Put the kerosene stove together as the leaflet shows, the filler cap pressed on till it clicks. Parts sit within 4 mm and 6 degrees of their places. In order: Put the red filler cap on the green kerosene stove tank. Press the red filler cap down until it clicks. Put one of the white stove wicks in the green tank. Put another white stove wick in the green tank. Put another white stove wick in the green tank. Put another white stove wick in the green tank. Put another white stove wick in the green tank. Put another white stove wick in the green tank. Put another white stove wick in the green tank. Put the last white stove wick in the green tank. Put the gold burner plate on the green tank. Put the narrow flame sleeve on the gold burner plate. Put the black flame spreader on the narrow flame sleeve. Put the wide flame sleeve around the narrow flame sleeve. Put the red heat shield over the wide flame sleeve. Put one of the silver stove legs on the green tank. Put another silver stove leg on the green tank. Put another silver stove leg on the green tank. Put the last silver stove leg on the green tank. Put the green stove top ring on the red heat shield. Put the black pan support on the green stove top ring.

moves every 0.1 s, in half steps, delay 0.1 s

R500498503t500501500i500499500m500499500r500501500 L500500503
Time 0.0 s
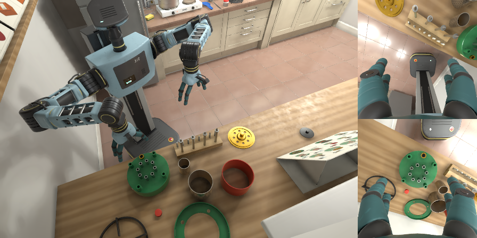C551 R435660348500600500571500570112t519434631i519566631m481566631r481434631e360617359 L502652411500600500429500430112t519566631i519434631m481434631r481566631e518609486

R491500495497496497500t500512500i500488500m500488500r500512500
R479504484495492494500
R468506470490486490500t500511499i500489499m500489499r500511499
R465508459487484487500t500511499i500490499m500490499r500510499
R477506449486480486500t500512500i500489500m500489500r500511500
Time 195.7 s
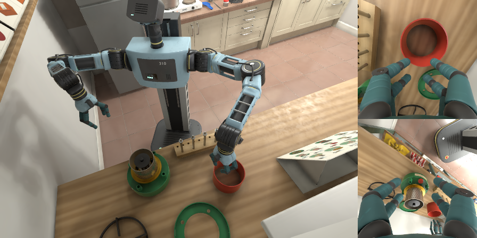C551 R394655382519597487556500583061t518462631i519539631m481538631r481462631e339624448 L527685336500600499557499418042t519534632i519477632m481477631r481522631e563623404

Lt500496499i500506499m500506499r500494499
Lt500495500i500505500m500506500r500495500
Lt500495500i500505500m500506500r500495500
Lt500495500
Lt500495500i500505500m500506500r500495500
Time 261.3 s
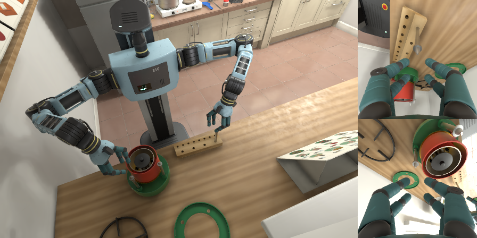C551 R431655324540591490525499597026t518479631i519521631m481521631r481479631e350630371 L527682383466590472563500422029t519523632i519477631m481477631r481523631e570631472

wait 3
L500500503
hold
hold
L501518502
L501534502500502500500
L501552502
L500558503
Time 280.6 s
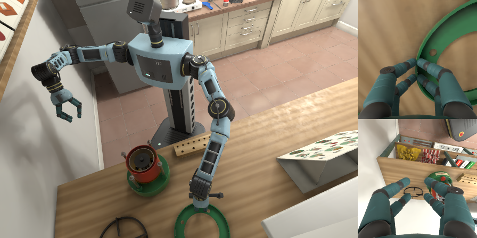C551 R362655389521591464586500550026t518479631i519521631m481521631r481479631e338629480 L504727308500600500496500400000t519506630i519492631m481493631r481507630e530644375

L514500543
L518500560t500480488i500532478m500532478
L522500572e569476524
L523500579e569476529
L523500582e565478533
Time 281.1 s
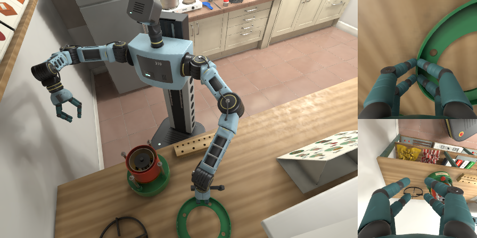C551 R362655389521591464586500550026t518479631i519521631m481521631r481479631e338630480 L506727317500600499496499400000t518506630i519493631m481493631r481506630e540641378

L523500582
L523500582503500500500
L523500582
L524500581
L524500581
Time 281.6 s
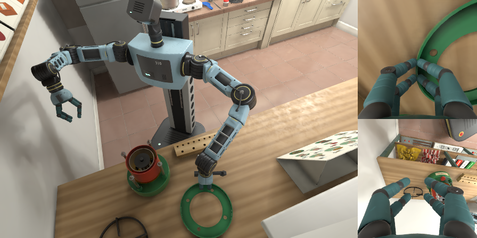C551 R362655389521591464586500550026t518479631i519521631m481521631r481479631e338629480 L511727334499600499496499400000t518506630i519493631m481493631r481506630e556637387

L524500581
L523500582
L523498582
L524498581
L522498578
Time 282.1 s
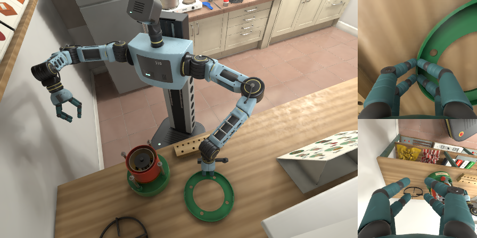C551 R362655389521591464586500550026t518479631i519521631m481521631r481479631e338629480 L516727348500600500496500400000t518506630i519493631m481493631r481506630e564638395

L519498572
L516498561
L513496548
L509498534t500490495i500518491m500518491r500484491
L506498521t500501500i500499500m500501500r500501500
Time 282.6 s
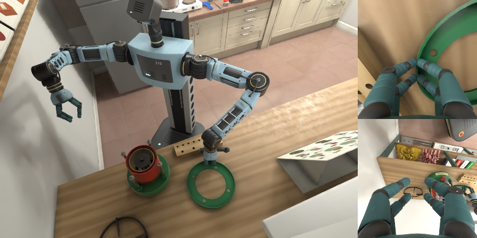C551 R362655389521591464586500550026t518479631i519521631m481521631r481479631e338629480 L519727361500600500496500400000t518506630i519493631m481493631r481506630e572640407

L503500510t500502500i500498500m500498500r500502500
Lt500503500i500496500m500496500r500503500
Lt500510500i500489500m500489500r500510500
Lt500512500m500489500r500511500
Li500493500m500493500r500512500
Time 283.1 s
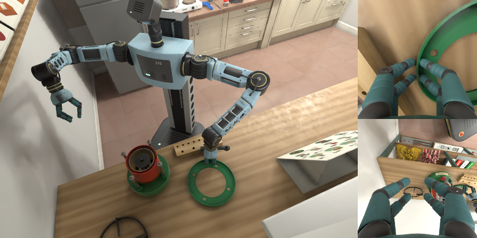C551 R362655389521591464586500550026t518479631i519521631m481521631r481479631e338629480 L520727362500600500496500400013t518514630i519485631m481486631r481513631e573640408

Lr500509500
Lt500500501
Lt501500500i500502499m500502499r500499500
R503506497496504498500t500488500i500512500m500513500r500488500 L501490502t500496499i500509497m500508497r500490498
R508520491491510495500t500479500i500521500m500521500r500479500 L501474502t500492498i500514495m500514495r500484496
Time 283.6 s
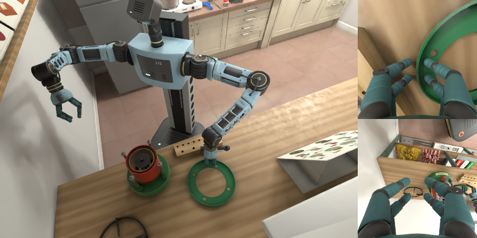C551 R362655389521591464587500550027t518478631i519521631m481521631r481479631e338629480 L520727362500600500496500400022t519520631i519482631m481482631r481522631e573640408

R515536483482520491500 L497454500t500492497i500513495m500513495r500485495
R520550476474528487500 L494442499500498503500t500502501i500493502m500493502r500504502
R523550471472532487500m500505500 L483436488499492506500t500517503i500477504m500477504r500521504
R529544469471532490500 L469436474500482510500t500528503i500466504m500466504r500532504
R538528464475532492500 L448438457500474516500m500474501r500525501
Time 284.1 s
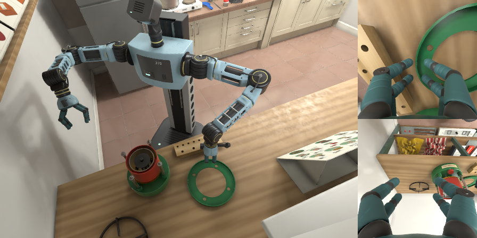C551 R365663384520584450593500536067t518458631i519541631m481541631r481459631e337633484 L518717361498600500498500400029t518524631i519479631m481479631r481522631e574640410

R550510460477532493500 L429444441499466521500
R560492457482530494500 L414450428497462525500t500504499
R564476459487530497500 L403458419496460527500
R560468462492524499500 L402464417493462526500
R550468470494520499500 L409472422493466523500
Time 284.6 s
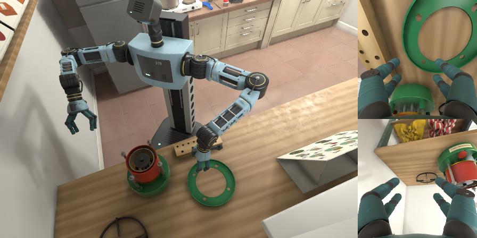C551 R376662374509576436599500514068t518458631i519542631m481542631r481458631e338633478 L501707346483598496524500403067t518542631i519459631m481458631r481541631e567637398

R535476480 L422476435494472521500
R521484491497508500500 L439482449494478515500
L457488466493484511500
hold
R500498503 L489496493
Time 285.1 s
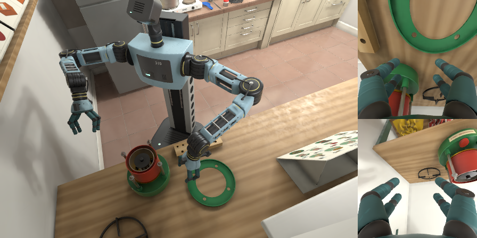C551 R380659372505575434600500508068t518458631i519542631m481542631r481458631e339632473 L489704336474596490538500408067t518542631i519459631m481458631r481541631e560635391

hold
hold
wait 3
R498500504
hold
hold
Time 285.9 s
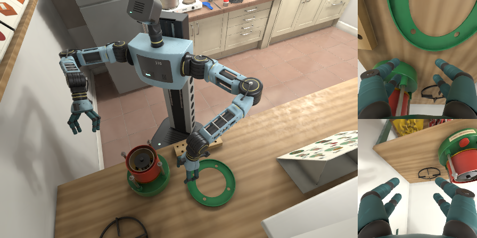C551 R380659372505575434600500508068t518458631i519542631m481542631r481458631e339632473 L489703336474596489539500408067t518542631i519459631m481458631r481541631e560635391

hold
hold
B500500504
B498499518
B496498536
B494498552
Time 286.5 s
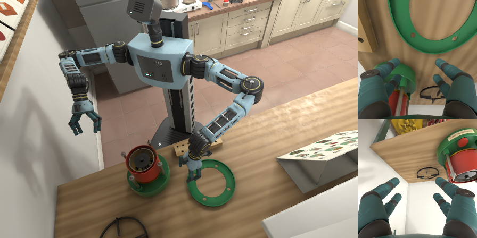C551 R385660368509575435599500513068t518458631i519542631m481542631r481458631e340632468 L496703338475596488543500410067t518542631i519459631m481458631r481541631e564635397

B494498560
B493498562
B494498555
B495498542
B498499524
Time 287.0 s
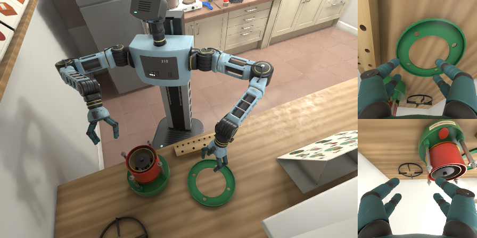C551 R408659359520575437595500531068t518458631i519542631m481542631r481458631e344632449 L522703349477596483559500419067t518542631i519459631m481458631r481541631e578635417

B500500514
B503502519
B505503537
B507505553
B508506561
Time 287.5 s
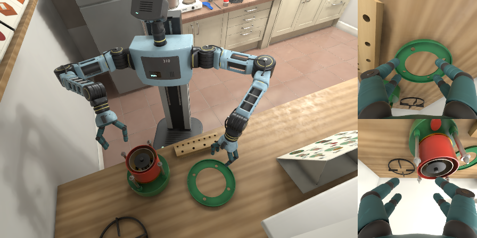C551 R421660352527575440591500540068t518458631i519542631m481542631r481458631e348632437 L536703354479596481567500426067t518542631i519459631m481458631r481541631e584635427

B509507561
B508506555
B505504541
L497498503500500500500 B502502522
hold
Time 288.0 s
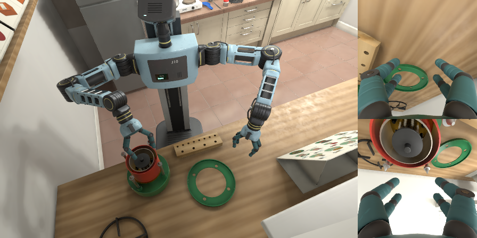C551 R450660342537575446582500557068t518458631i519542631m481542631r481458631e363632411 L562704365483596477579500439067t518542631i519459631m481458631r481541631e595635448

hold
hold
hold
hold
hold
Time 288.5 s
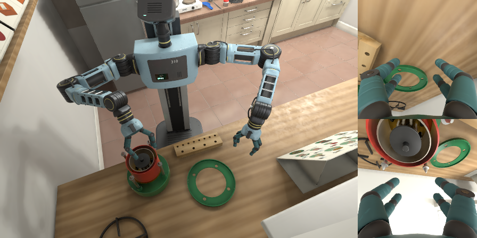C551 R450659342537575446582500557068t518458631i519542631m481542631r481458631e364632410 L562704365483596477580500439067t518542631i519459631m481458631r481541631e596635449

hold
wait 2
R515496493500508500500 L490500485497496503500
R533492484500516500500 L478500466495490504500
R557488469501526502500 L464500442489484506500
R577490458503534500500 L453504422486478508500
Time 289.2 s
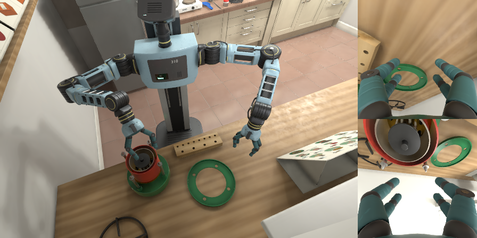C551 R451659341536575445584500554068t518458631i519542631m481542631r481458631e366632408 L561704363482595476581500441067t518542631i519458631m481458631r481541631e595635447

R596500453504542502500 L443508404482472509500
R608512452507548502500 L436516392479466512500
R610532458508552504500 L431524386476462512500
R605552464510550502500 L432534388473460511500
R598574475513546503500e652512465 L440542400473460509500e444518424
